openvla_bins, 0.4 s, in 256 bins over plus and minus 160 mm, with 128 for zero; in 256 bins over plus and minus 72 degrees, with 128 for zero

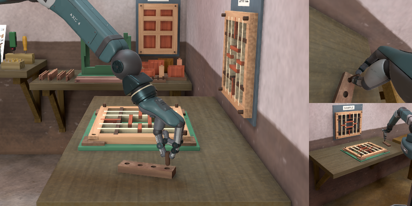R 34 121 1057, -2 98 21, 86 12 -49, 0, tips 15 35 124, 16 57 126, 7 43 68. Base. Camera 413, 1 -97 -22

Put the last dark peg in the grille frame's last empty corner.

111 100 139 128 127 128 1 128 128 128 128 128 128 128 128 124 128 128 128
